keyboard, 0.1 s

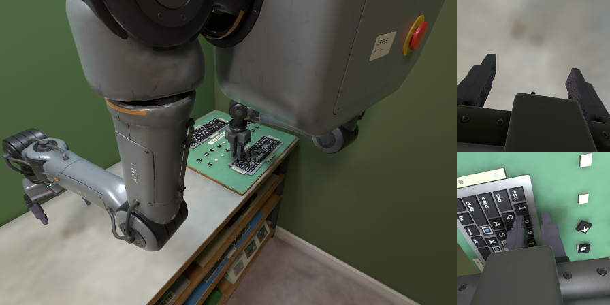R 36 567 773, 0 100 0, -81 0 59, 22. L -453 502 430, 0 100 0, 76 0 65, 94. Base. Camera 606, 0 58 81, 100 0 0

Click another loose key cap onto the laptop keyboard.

R> f4
